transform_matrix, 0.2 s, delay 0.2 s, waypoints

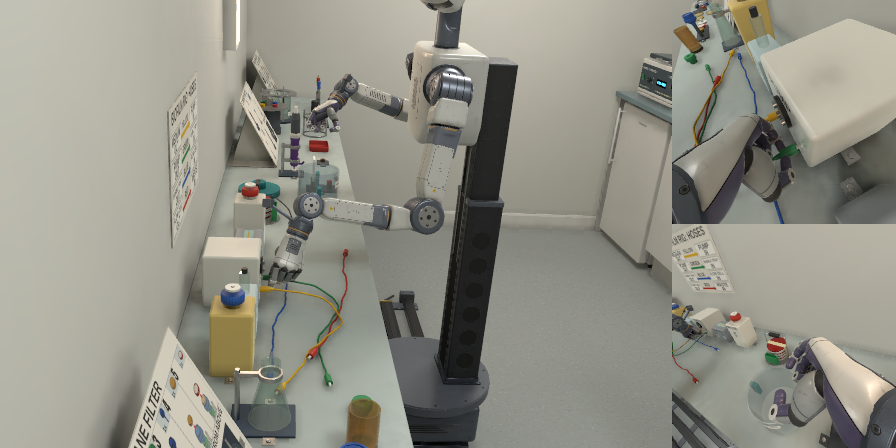R 379 -261 248, -12 70 -71, 98 17 0, 21, tips 17 22 106, 17 72 108, 6 43 74, -10 40 66, -22 39 60. L 538 444 27, 36 -19 -91, -8 -98 17, 1, tips 20 -35 105, 18 -57 107, 7 -45 62, -10 -44 56, -22 -42 51. Base. Camera 509 2150 870, -7 -93 -37, -100 6 6
right matrix: -0.123 0.985 -0.123 0.379 0.697 0.174 0.696 -0.261 0.707 0.000 -0.707 0.248; gripper: 0.021; thumb: 0.017 0.022 0.106; index: 0.017 0.072 0.108; middle: 0.006 0.043 0.074; ring: -0.010 0.040 0.066; little: -0.022 0.039 0.060
left matrix: 0.930 -0.077 0.359 0.538 -0.009 -0.982 -0.188 0.444 0.367 0.172 -0.914 0.027; gripper: 0.001; thumb: 0.020 -0.035 0.105; index: 0.018 -0.057 0.107; middle: 0.007 -0.045 0.062; ring: -0.010 -0.044 0.056; little: -0.022 -0.042 0.051
base: 0.000 0.000 0.000

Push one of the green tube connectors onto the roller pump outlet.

right matrix: -0.125 0.985 -0.119 0.380 0.699 0.172 0.694 -0.261 0.704 0.003 -0.710 0.248; index: 0.016 0.072 0.108; middle: 0.006 0.043 0.075; little: -0.021 0.039 0.059
left matrix: 0.929 -0.091 0.359 0.554 -0.021 -0.981 -0.192 0.439 0.370 0.171 -0.913 0.030; gripper: 0.000; thumb: 0.022 -0.059 0.089; index: 0.024 -0.033 0.088; ring: -0.010 -0.044 0.055; little: -0.021 -0.041 0.051
